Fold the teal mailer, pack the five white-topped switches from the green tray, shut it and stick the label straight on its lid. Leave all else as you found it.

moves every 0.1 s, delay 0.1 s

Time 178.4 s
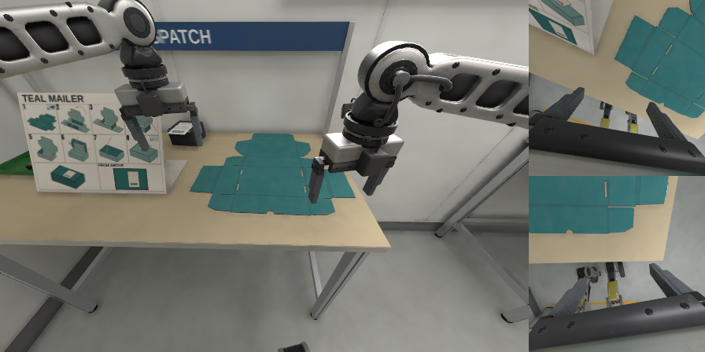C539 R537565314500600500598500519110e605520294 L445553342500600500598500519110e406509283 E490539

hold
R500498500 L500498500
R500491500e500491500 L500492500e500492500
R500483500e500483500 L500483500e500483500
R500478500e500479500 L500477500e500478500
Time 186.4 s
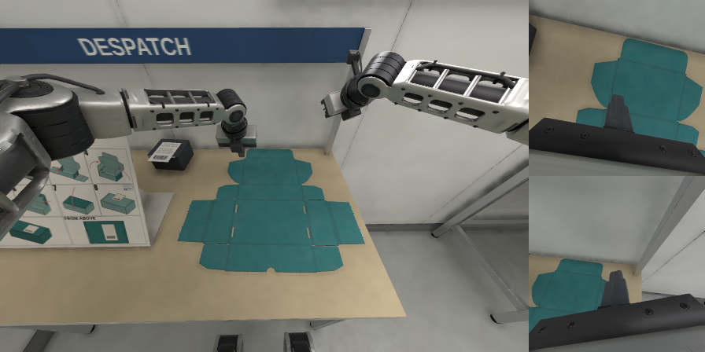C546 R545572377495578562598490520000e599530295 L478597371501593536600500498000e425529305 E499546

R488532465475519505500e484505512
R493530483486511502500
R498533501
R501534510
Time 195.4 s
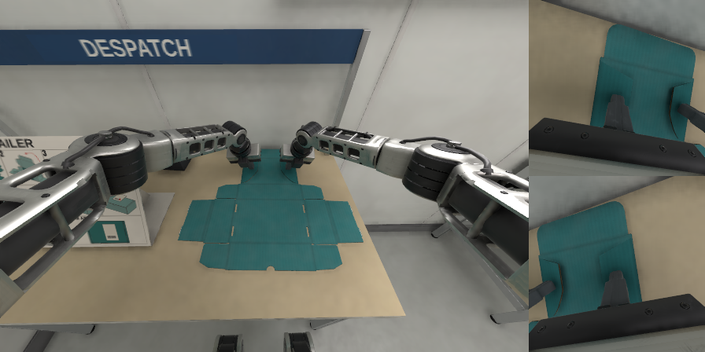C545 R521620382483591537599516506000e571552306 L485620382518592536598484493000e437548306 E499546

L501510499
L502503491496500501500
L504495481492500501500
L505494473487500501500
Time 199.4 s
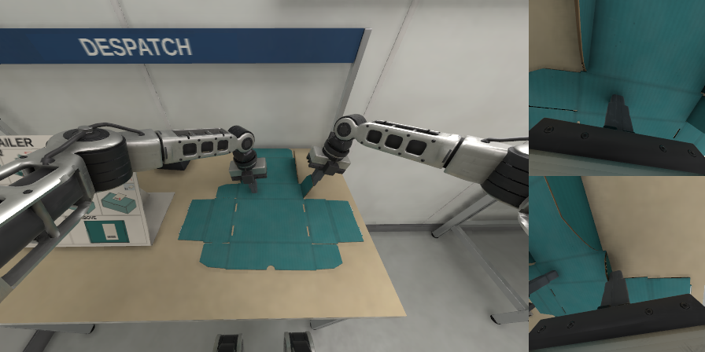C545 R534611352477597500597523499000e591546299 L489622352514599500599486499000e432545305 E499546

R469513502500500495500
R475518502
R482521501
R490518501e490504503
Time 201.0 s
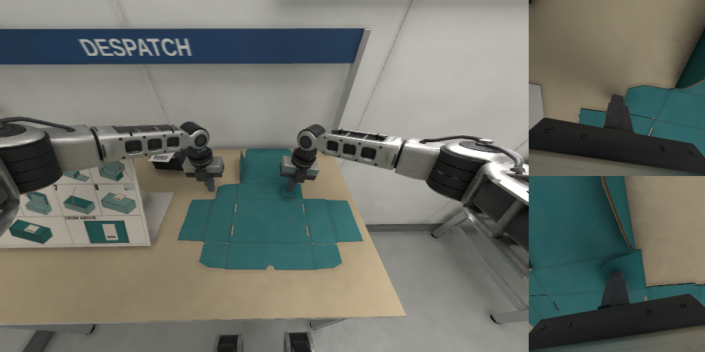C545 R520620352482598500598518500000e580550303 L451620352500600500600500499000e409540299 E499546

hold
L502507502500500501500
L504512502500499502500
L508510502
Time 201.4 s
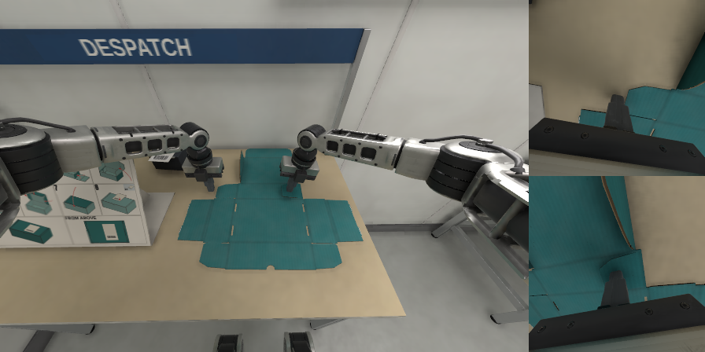C545 R519620352482598501598518500000e580550303 L452622352499600500600501499000e411541300 E499546

L510504502
L508503501
L507501501500500498500
L508493501500501492500
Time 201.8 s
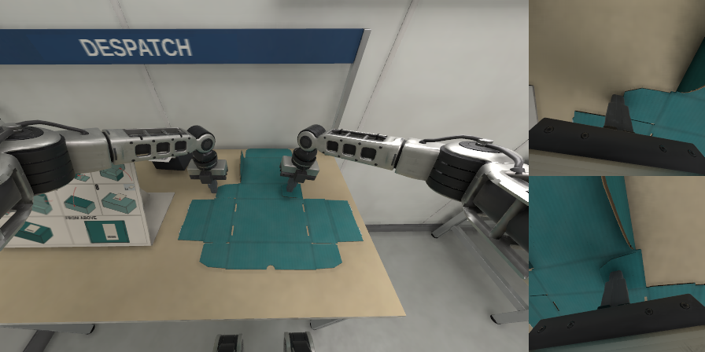C545 R520621352482598501598518500000e580550303 L453623352497600500600503501000e413542300 E499546

L511484501500501485500
L517478501500500482500
L524477501500500481500e487496493
L533483501499501485500
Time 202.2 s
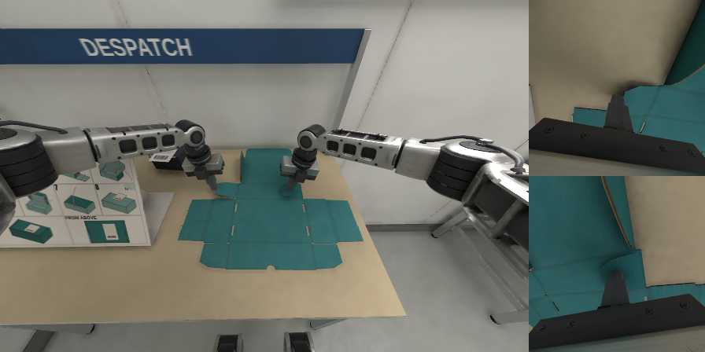C545 R520621352483598501598517500000e580550303 L456615352516599501599484501000e405540297 E499546

L540493500499501492500
L543501500500501499500
L536499501500500505500
L533505501500500506500
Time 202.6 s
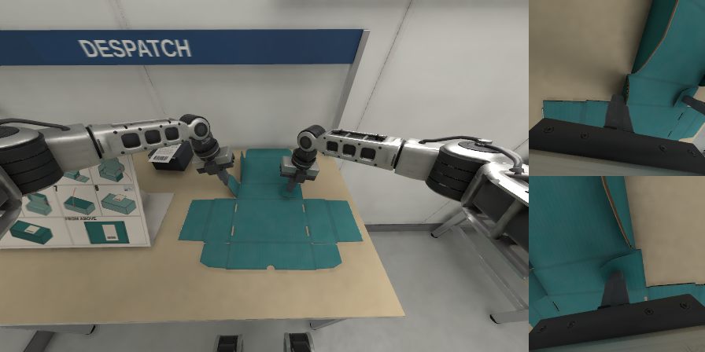C545 R520621352482598501598518500000e580550303 L471612352523597500597477500000e414541301 E499546

L531513501500500505500
L524518501e526507508
L518520501e518507504
L511518501
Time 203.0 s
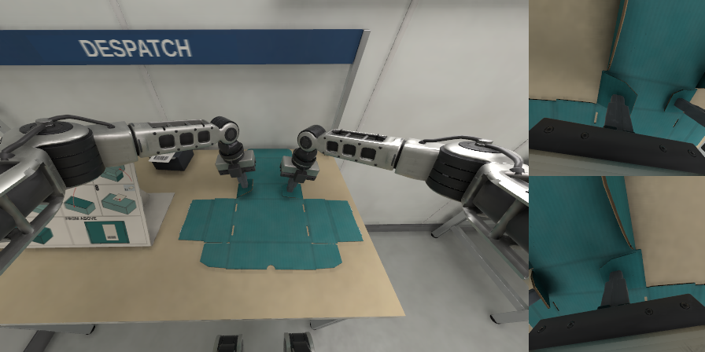C545 R520621352482598501598518499000e580550303 L483617352517599500599483500000e425543304 E499546

L505514501
L501512502
L500512502
R499513499499500500500 L500513502
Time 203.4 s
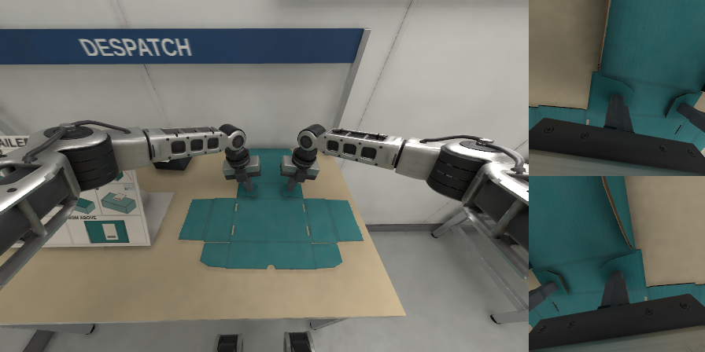C545 R520620353483598501598517499000e580550304 L485621352518598500598482500000e427545305 E499546

L500511499
L502502485
L504493467499500501500
L505492450499500501500
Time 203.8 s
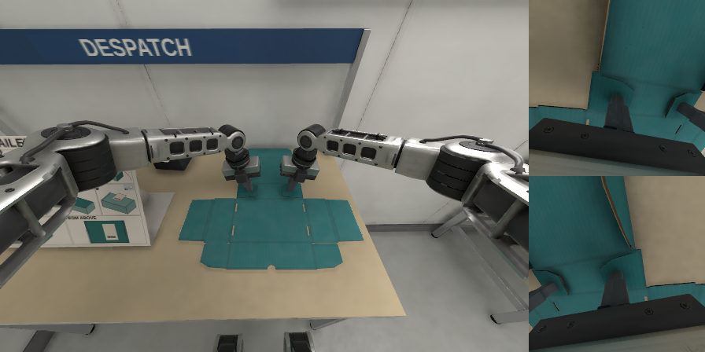C546 R520620352482598500598518500000e580550303 L486620347517599500599483500000e422543303 E499546

L503495441500500501500e476486494
L503499437499500502500
L504500437499500502500
L503506437
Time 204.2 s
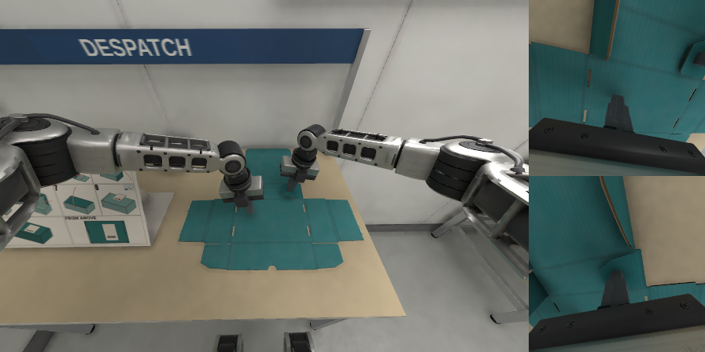C545 R520621352482598500598518500000e580550303 L488618321515599501599485500000e414539301 E499546

L503511442e498507498
L502513466e502506500
R501511499 L501512490
R509497498 L500511500
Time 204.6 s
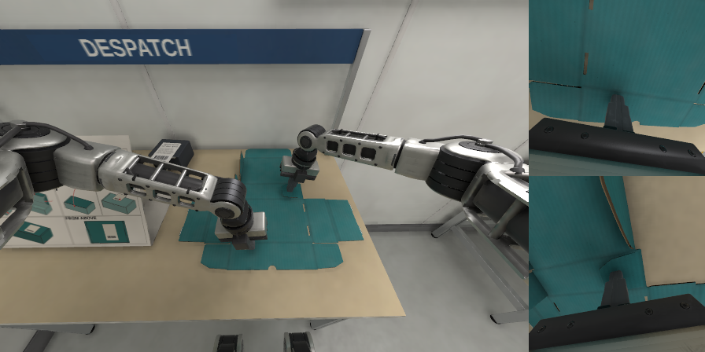C545 R520621352482598501598518500000e580550303 L489622301514599501599486500000e414542301 E499546

R521483495 L500512501
R537478489
R546484481
R543494473500500499500 L500512501
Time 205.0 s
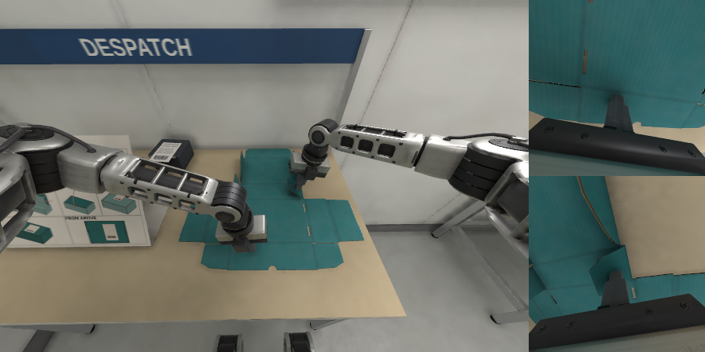C546 R532614348483598501598517499000e594546297 L489622301515599501599485500000e414542301 E499546

R533501466499500497500
R523506462499500496500e525495479
R516508461499500495500e521494481
R513508460500499495500
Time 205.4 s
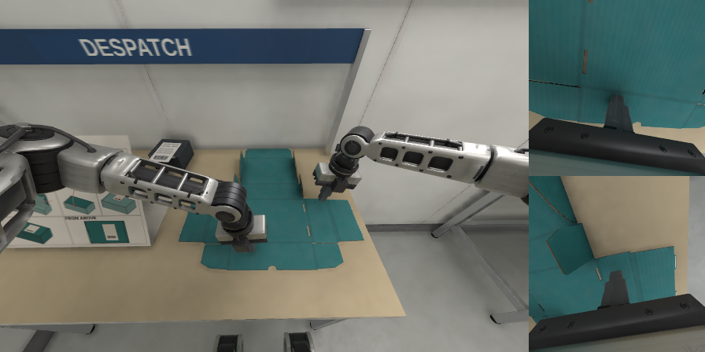C546 R545615332487599501599513499000e607544286 L489622301514599500599486500000e414542301 E499546

R512509460500499495500
R512509460499500495500
R512509460499500495500
R512509460499500495500
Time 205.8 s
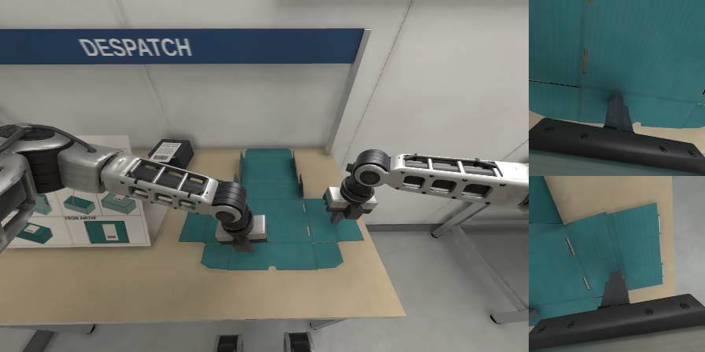C546 R550618314495600501600505500000e614544278 L489622301514599500599486500000e414542301 E499546

R511508463499500496500
R507505478499500497500
R502502493
R500501500
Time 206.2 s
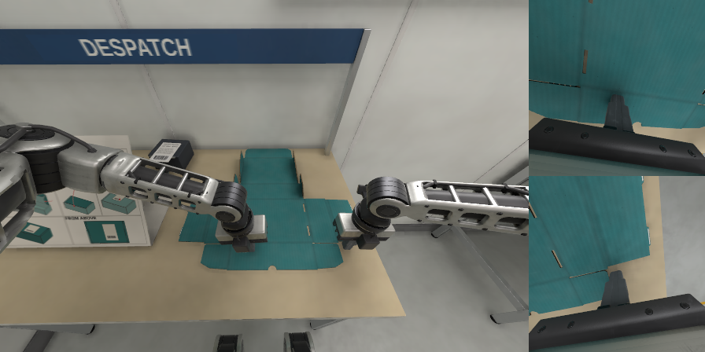C545 R554620301500600500600500500000e617544273 L489622301514599500599486500000e414542301 E499546

hold
R500502502
R499507501500499499500
R498511499
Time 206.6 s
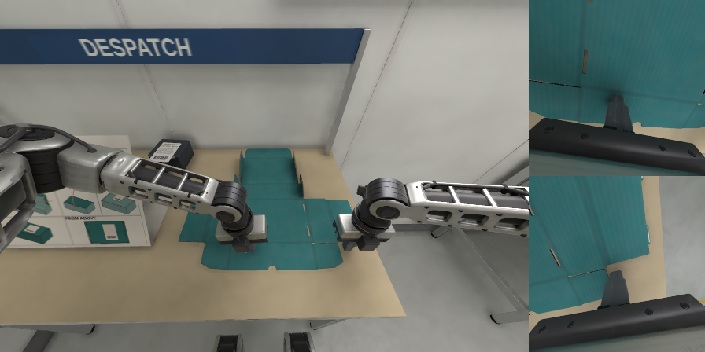C546 R554621301501600500600499500000e616545274 L489622301514599500599486500000e414542301 E499546

R494508500500499499500e494502509
R491503501
R490503501
R493501500500500502500
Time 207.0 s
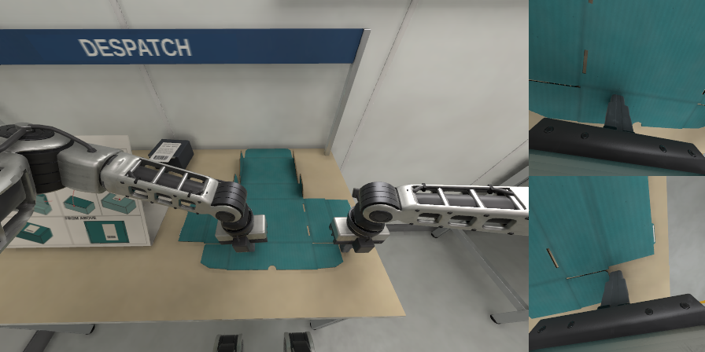C545 R552623301503600500600497501000e614545277 L489622301514599500599486500000e414542301 E499546

R493493500500500508500
R491484500499500515500
R485477500500499519500
R478476500500499519500
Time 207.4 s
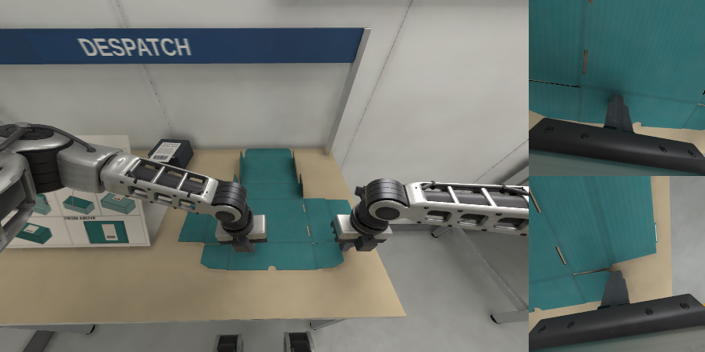C546 R551618301490600500600510500000e619542270 L489622301514599500599486500000e414542301 E499546

R468483500500499515500
R460492500500500509500
R461498501500500500500
R466498501500500495500
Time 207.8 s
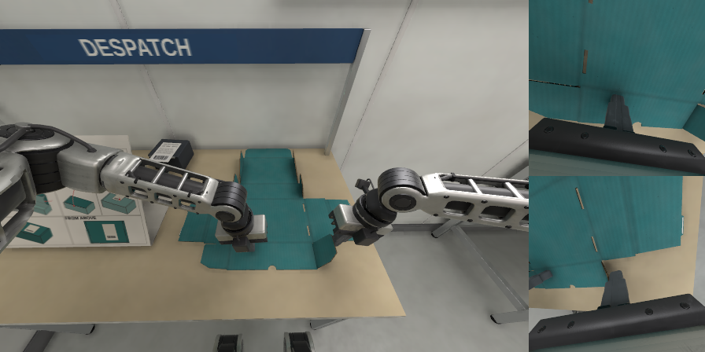C546 R538612300475597500597525501000e616544275 L490622301514599500599486500000e414542301 E499546

R467504501500500494500e469509538
R469512501500500495500e469510533
R475518501
R482520500
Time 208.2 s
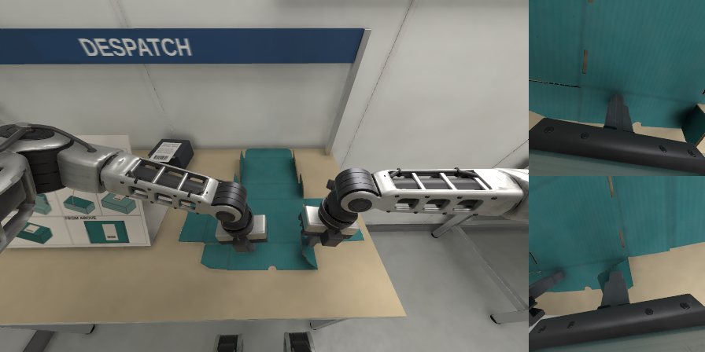C546 R524615300483599500599517501000e603549289 L489622301514599500599486500000e414542301 E499546

R490517500
R495512501 L499510501
R498511501 L494497501500500501500
R499512501 L484485501500500502500
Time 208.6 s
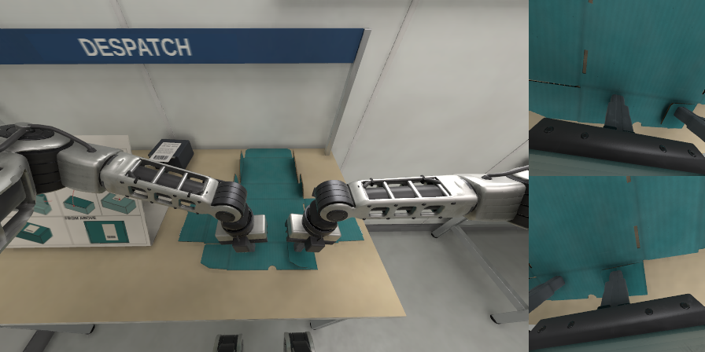C546 R520620300483598500598517501000e599552291 L489622301514599500599486500000e413541301 E499546

R500513501 L466484501500500503500
L451491500499500505500
L444497500499499507500e463486478
R500513501 L445500500500499507500e465486476
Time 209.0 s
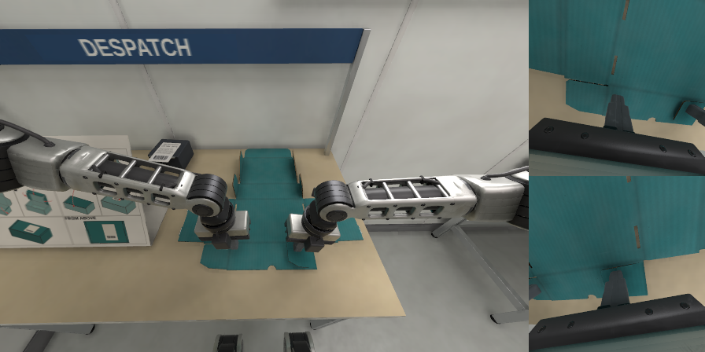C545 R520621300482598500598518501000e600552291 L472617300508600500600492500000e399535293 E499546

L451507500500500506500e470495476
L460514500499500504500e477502479
L477511500e488501488
L492505501500500501500
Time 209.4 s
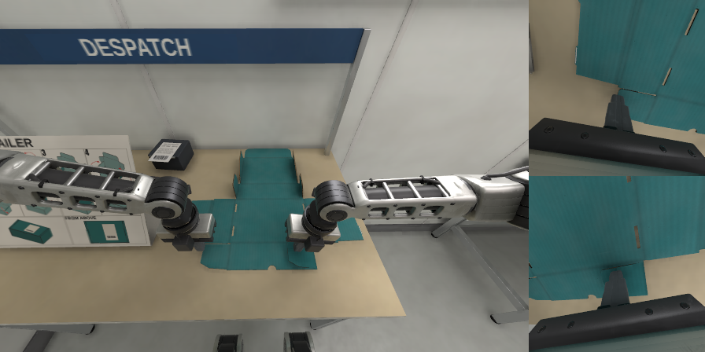C545 R520621300483598500598517501000e600552291 L452620300501600500600499501000e389534284 E499546

hold
hold
L502506501500500501500
L504511501500500502500
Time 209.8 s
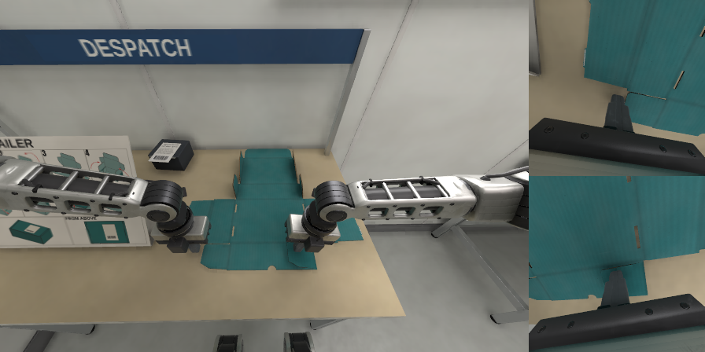C545 R520621300482598500598518501000e600552291 L452621300500600500600500501000e389535285 E499546

L507509501
L509503501
L509502501
L506500501500500498500
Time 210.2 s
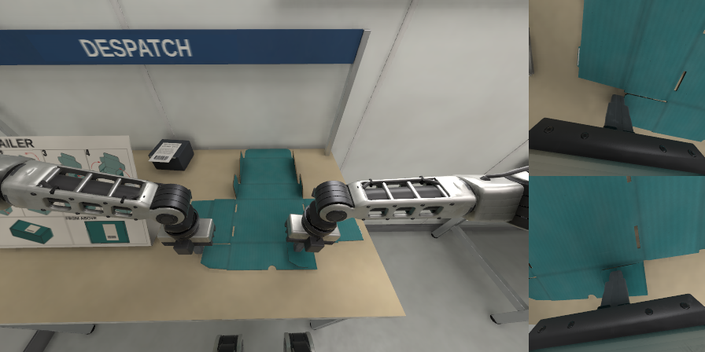C545 R520621300483598500598517501000e600552291 L454623300497600500600503501000e392536288 E499546

L508493501500500491500
L511484501500500485500
L517477501500501481500
L524476501500501481500
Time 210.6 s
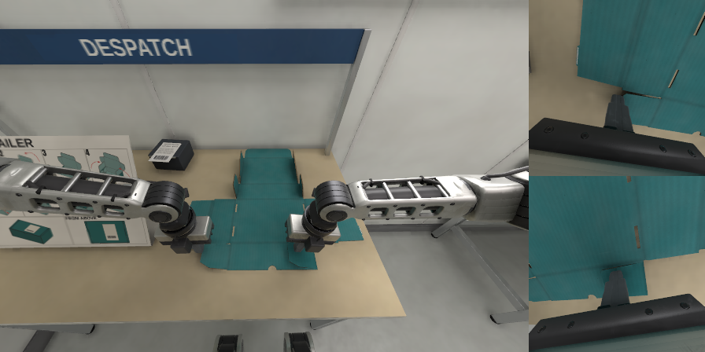C545 R520621300483599500599517501000e600552291 L455619300509600500600491502000e386534281 E499546

L533482501500501485500
L541492501500500490500e514502516
L539499502500500499500e527499530
L534498502500500505500
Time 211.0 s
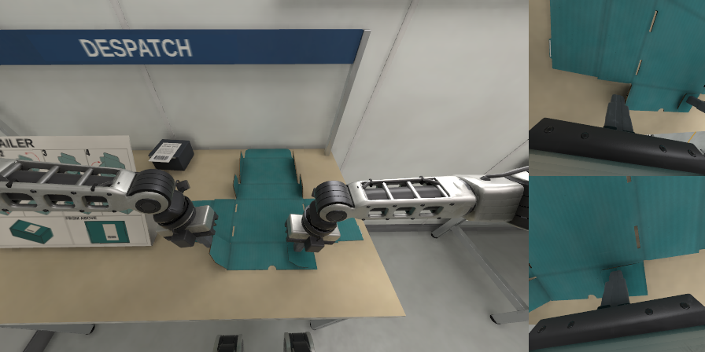C546 R520621300482598500598518502000e599552291 L468612299525597501597475501000e390533286 E499546

L533504502500500506500
L531511502500500504500
L524518501
L518520501
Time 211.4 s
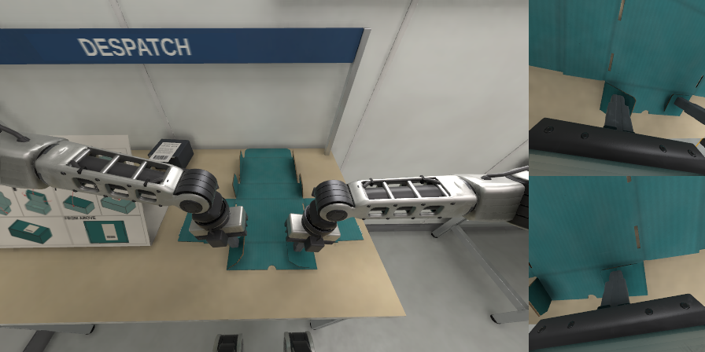C545 R520620300482598500598518501000e600552291 L482615300517598501598483501000e406536297 E499546

L511517501499500500500
R500511503 L505513501
R500501513 L501511501
R500491527 L500512501
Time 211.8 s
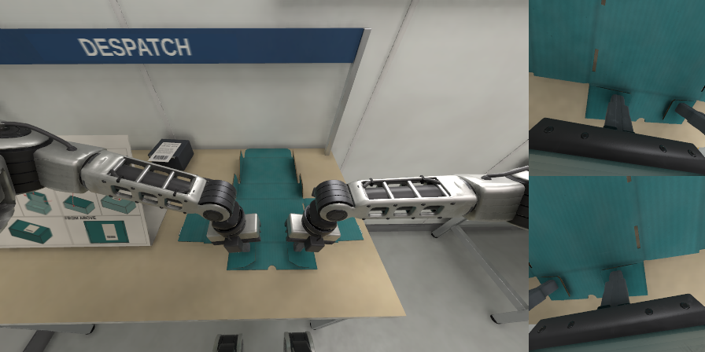C545 R520620301483598499598517501000e599551291 L486620300517599500599483501000e409540299 E499546

R504488540502500498500 L499513500
R512492544503500494540e494487509 L499513500
R522498545506501490540e494488508
R527502541507501488540e496490506
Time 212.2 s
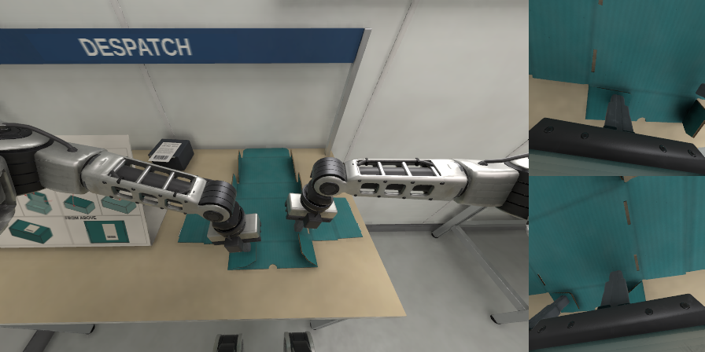C545 R524617318489599503599511501021e597547295 L486621300518598500598482501000e409540299 E499546

R520508531505501492540
R510514521503500496540
R503515511501500498535
R501512504
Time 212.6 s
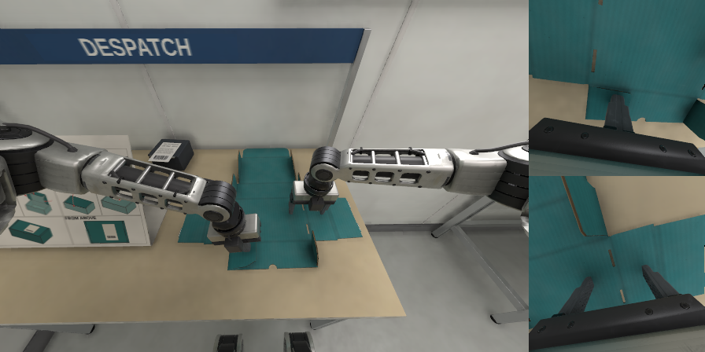C546 R531621330500599510600500501101e594547296 L486620300518598500598482501000e409540299 E499546

R501509501
R501510501 L499511498
R501513501500500500500 L499501488499500503500
R501516501 L499490474499500506500e510491506
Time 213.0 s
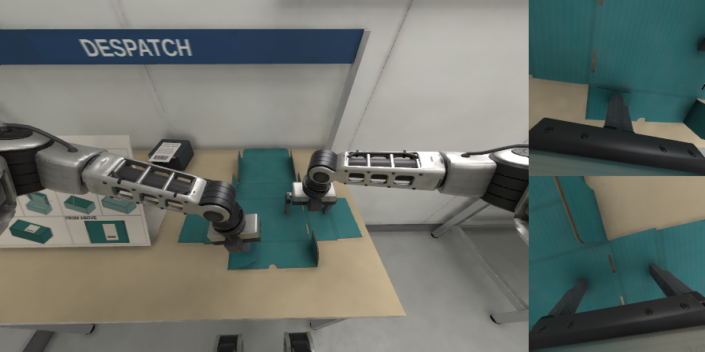C545 R531622330500599510600500501110e594548297 L486620300517598501598483501000e410540299 E499546

L499484462500500510500
L494486460500500513500
L477490475499500509500
L463492493499500504500
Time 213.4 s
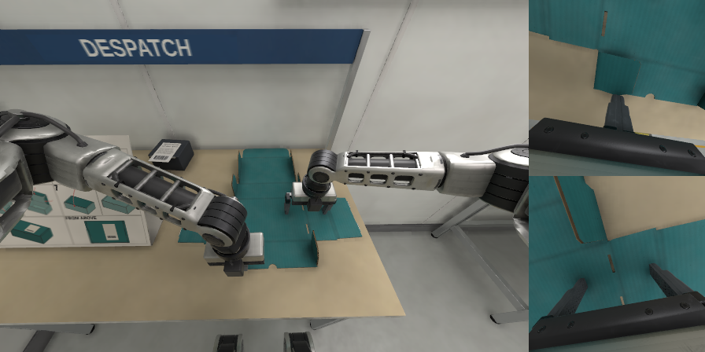C545 R530622330500599510600500501110e594548297 L484615283502600501600498501000e415536302 E499546

L473496500
hold
L500501502
hold
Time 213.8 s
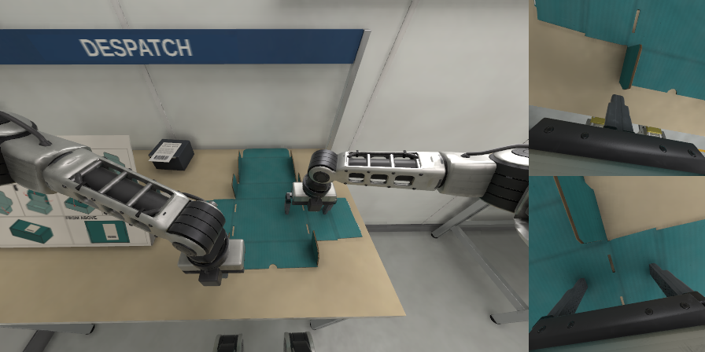C545 R531622330500599510600500501110e594548297 L475613282500600500600500502000e408535299 E499546

hold
hold
L501501503
hold
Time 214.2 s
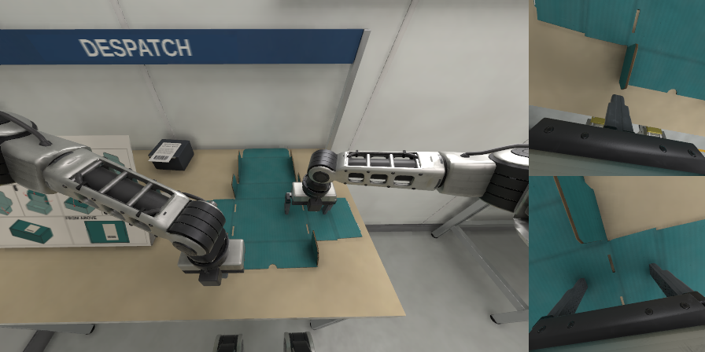C545 R531622330500599510600500501110e594548297 L475613283500600500600500501000e408535299 E499546

L500500503
hold
hold
hold
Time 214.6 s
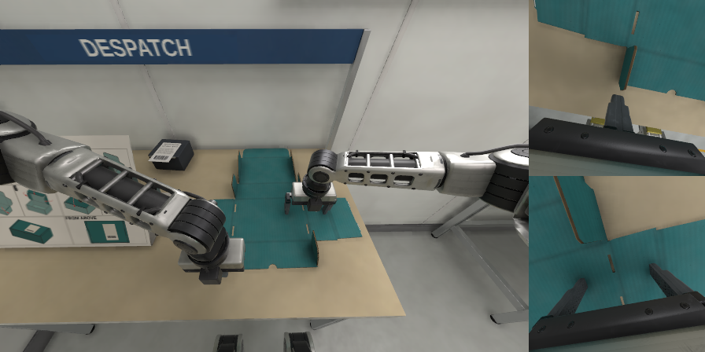C545 R531622330500599510600500501110e594548297 L475613283500600500600500501000e408535299 E499546

L502501510500499500500
L503500519500498500500
L503496517499498500500e501492501
L501492513498499500500
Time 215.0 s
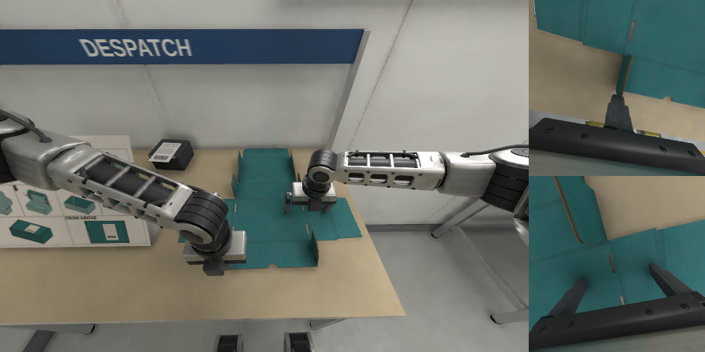C545 R531622331500599510600500500110e594548297 L476612288500600499600500504000e408533299 E499546

L500489515497500500500
L499486520496500500500
L499486526496500500500
L500488530496500500500
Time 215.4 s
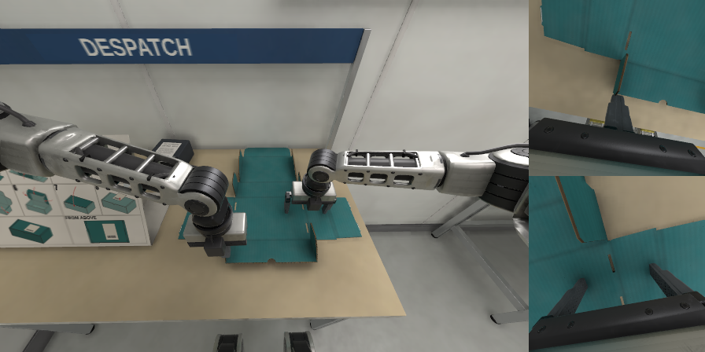C545 R530622331500599511600500499110e594548297 L475606294500600493600500504000e407529298 E499546

L499494534496500500500
R501516499500498500500 L499500535496500500500
R501517501505497500500 L499506532497500500500
R501517502511495500500 L499511527497500500500
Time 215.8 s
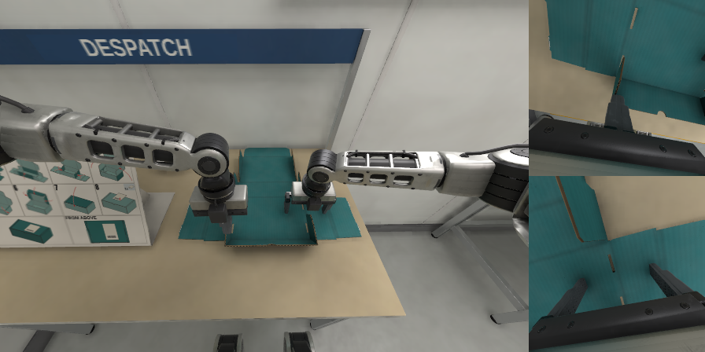C545 R530622331500599514600500499110e594548297 L475603307501599487600500504000e408528299 E499546

R502516502515495500500 L498515522496500500500
R502516501517496500500 L498516518e506506504
R502516500516496500500 L499513510498500500500
R502516500515497500500 L499510502
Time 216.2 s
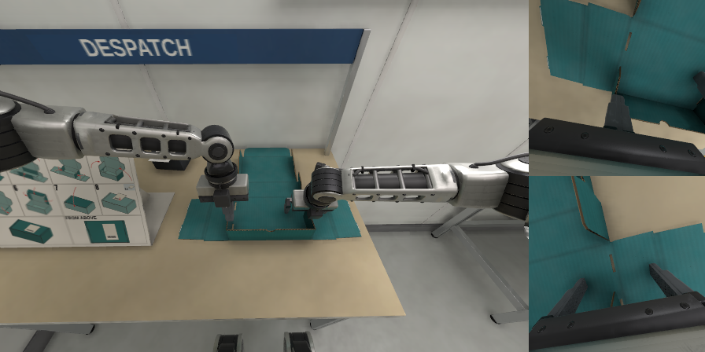C545 R530621331500592539600500501110e598550293 L475606315501599484600500504000e410530300 E499546

R502517500512497500500
R502517500508497500500 L499505498
R502517500503497500500e499505498 L499493496
L499481500
